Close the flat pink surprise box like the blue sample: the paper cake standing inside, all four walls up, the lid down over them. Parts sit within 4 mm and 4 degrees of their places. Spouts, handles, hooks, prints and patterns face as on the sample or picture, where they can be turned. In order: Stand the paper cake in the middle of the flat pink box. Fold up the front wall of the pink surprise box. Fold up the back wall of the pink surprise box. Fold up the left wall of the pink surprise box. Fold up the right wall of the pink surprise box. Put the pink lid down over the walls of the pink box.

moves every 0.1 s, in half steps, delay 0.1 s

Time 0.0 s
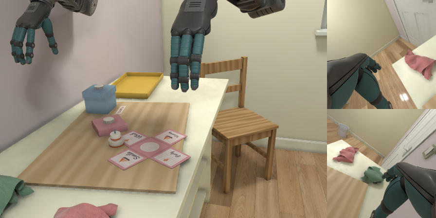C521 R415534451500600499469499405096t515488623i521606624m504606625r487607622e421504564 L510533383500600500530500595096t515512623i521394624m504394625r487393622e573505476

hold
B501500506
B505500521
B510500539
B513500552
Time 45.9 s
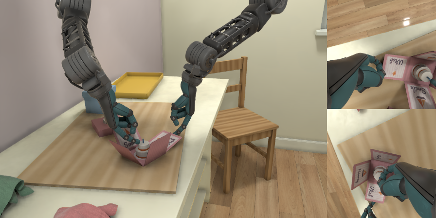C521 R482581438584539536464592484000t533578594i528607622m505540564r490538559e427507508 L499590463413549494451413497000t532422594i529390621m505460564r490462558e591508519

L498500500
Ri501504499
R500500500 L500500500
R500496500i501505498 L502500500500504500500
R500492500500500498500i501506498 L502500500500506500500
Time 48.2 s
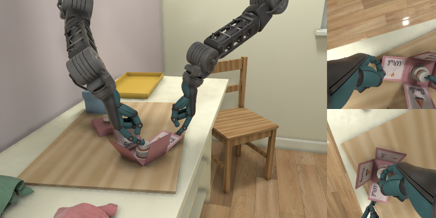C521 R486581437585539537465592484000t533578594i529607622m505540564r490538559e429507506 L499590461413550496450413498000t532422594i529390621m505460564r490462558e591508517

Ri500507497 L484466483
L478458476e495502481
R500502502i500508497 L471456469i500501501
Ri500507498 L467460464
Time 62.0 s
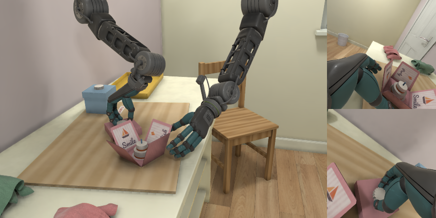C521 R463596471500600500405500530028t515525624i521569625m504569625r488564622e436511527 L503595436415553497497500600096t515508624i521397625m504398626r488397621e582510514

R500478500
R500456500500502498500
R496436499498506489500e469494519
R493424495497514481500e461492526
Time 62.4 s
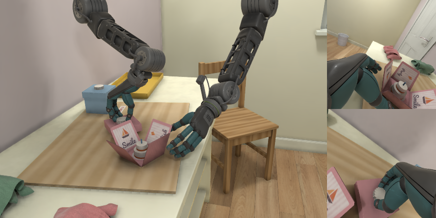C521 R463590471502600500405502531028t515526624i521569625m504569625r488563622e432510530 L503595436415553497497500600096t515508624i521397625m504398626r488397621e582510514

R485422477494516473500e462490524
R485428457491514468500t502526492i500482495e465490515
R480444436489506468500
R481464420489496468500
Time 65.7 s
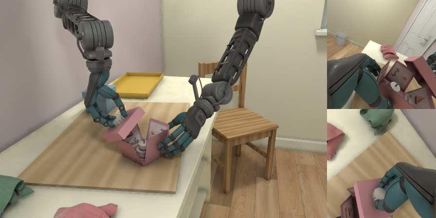C521 R468575433557582500418557496028t514525624i521568625m504568625r488563622e424507516 L496594435415553498497500600067t515494624i521412625m504412625r488412621e578511512

R540494502498500522500i499486496 L484500497t500493500i500504500m500503500
R534498501499500520500 L484500497
R526500500499500516500e522502479 L486500498i500503500m500502500
R520500501500500512500t502522493 L490500498t500500501i500501500
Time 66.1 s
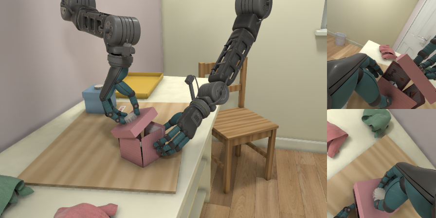C521 R475574433544590499410544496028t514525624i521568625m504568625r488563622e430508512 L493594435415553498497500600058t515487624i521416625m504415625r488413622e576511512

L492500497t500499500i500502500m500503500r500509500
Lt500502500i500499500m500499500r500501500
Lt500503500m500499500
Rt503523493i499485496
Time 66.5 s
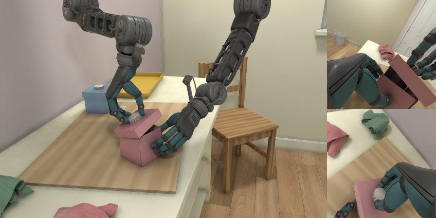C521 R477574433541591499409540496028t514525624i521568625m504568625r488563622e431508511 L492594435415553498497500600057t515488624i521417625m504416625r488417622e575511511

Li500499500
hold
R502502500499500504500 Lt500501500
R510502502500502514500 L500502500
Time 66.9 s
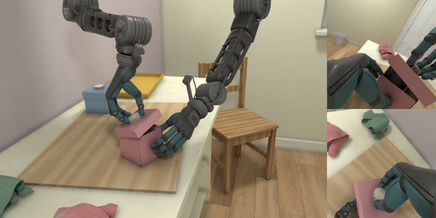C521 R477574433540591499409540496028t515525624i521568625m504568625r488563622e431508510 L492594435415553498497500600060t515490625i521415625m504415625r488414622e575511511

R518502501500502524500 L500504500
R520502499499502530500 L500504500
R520504499499500532500 L500504500
R520506501499500532500 L500504500
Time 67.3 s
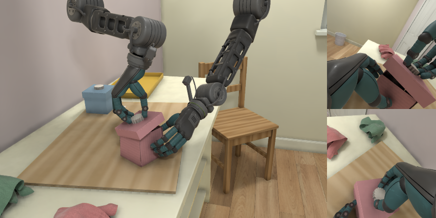C521 R480575433523597499403523497028t515525624i521568625m504568625r488563622e440508505 L492595435415553498497500600061t515491625i521415625m504415625r488414622e574511511

R518508501499500530500 L502504500
R514506500500500526500 L502504500
R510506500499500520500 L504504501m500499500
R502506498498500510500 L508502501e499500508
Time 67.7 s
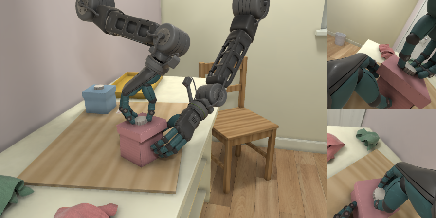C521 R482577433502600499400502497028t515525624i521568625m504568625r488563622e448507500 L492596435415553498497500600061t515491625i521415625m504415625r488414622e574511511

R496506499 L518500501
R492508499 L542496503
R493510495 L559494501t500501500i500499500
R496508497 L542496503
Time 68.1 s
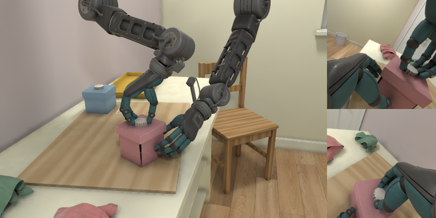C521 R482578433500600498400500497028t515525624i521568625m504568625r488563622e448507500 L499595435415553498497500600062t515491625i521415625m504414625r488414622e580511513

hold
L498498500
hold
R500500500
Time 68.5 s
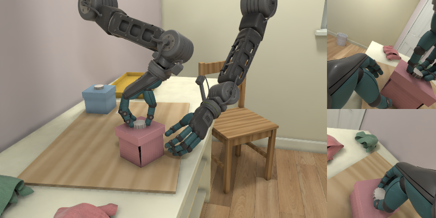C521 R481579433500600498400500497028t515525624i521568625m504568625r488563622e448507500 L502595435415553498497500600063t514492625i521414625m504414625r488414622e581510513

R498504502493500495500
R497508504489500492500
R502508502
R507504495500500500500t501523493i499485495
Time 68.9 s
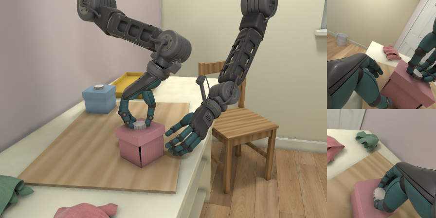C521 R481580433503600493400503497028t515525624i521568625m504568625r488563622e446508502 L502595435415553498497500600063t514492625i521414625m504414625r488414622e581510513

R507506495505500507500
R504506499509500509500
R502502498
Rt502524493i500484495m501491497
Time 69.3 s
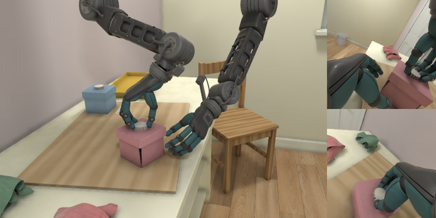C521 R482580432499600497400498497028t515525624i521568625m504568625r488563622e450507499 L502595435415553498497500600063t514492625i521414625m504414625r488414622e581510513

hold
R500502502
L500500500
hold
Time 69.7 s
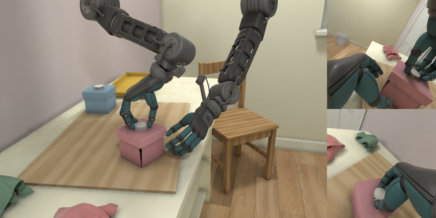C521 R482580432499600497400499497030t515524624i521569625m504569625r488563622e450507499 L502595435415553498497500600063t514492625i521414625m504414625r488414622e581510513

Rt501517496i499489497m500494498
Rt500505499i500497499m500498499
Rt500499500i500501500m500501500r500501500
Rt500497500i500503500m500503500r500504500
Rt500495500i500505500m500505500r500507500
Rt500495500i500505500m500505500r500510500
Rt500495500i500503500m500503500r500508500
hold
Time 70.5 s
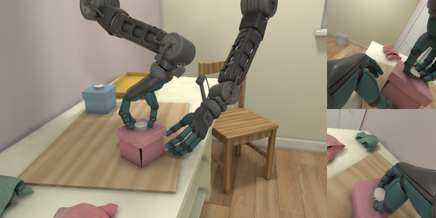C521 R482580432499600497400499497039t515520624i522574625m504574625r488572622e450507499 L502595435415553498497500600063t514492625i521414625m504414625r488414622e581510513

R500498500 L502500500
R500488500e493498495 L506496501
R498474500500500498500 L512490500
R494454497502500486500t500501500 L520482501
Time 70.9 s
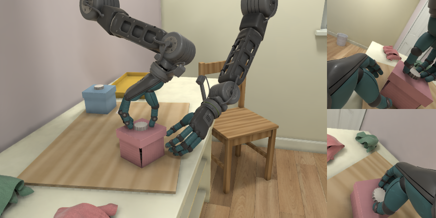C521 R482579432499600497400499497042t515517624i522574625m504575625r488575622e448507499 L503594435415553498497500600063t514492625i521414625m504414625r488414622e583510514

R488440500502500474500t500502500 L526478502
R478436500501500466500 L528476502
R468442499502500464500 L526478502
R464456496501500466500 L520482501
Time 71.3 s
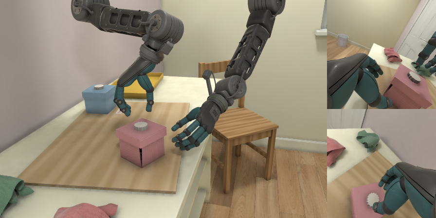C521 R479566432519598498402519497041t515519624i522574625m504575625r488575622e437508506 L508589435415553498497500600063t514492625i521414625m504414625r488414622e591508516

R466470497502500472500e452498523 L514488500
R478484500
R492494499501500496500
hold
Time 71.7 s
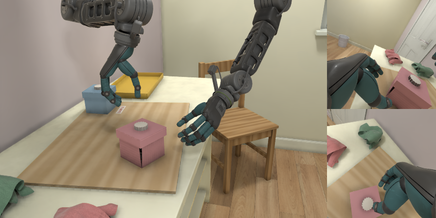C521 R474560432534594499406534497040t515519624i522574625m504575625r488575622e430508509 L511587435415553498497500600063t514492625i521414625m504414625r488414622e594507516

hold
hold
hold
hold
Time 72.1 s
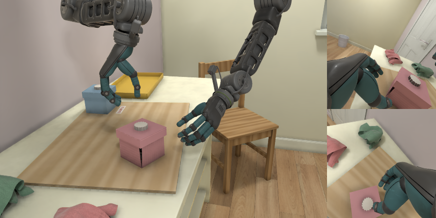C521 R474560432534594499406534497040t515519624i522574625m504575625r488575622e430508509 L511587435415553498497500600063t514492625i521414625m504414625r488414622e594507516

hold
hold
hold
hold
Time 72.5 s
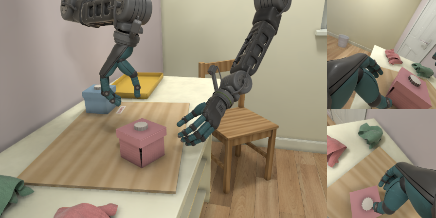C521 R474560432534594499406534497040t515519624i522574625m504575625r488575622e430508509 L511587435415553498497500600063t514492625i521414625m504414625r488414622e594507516

done
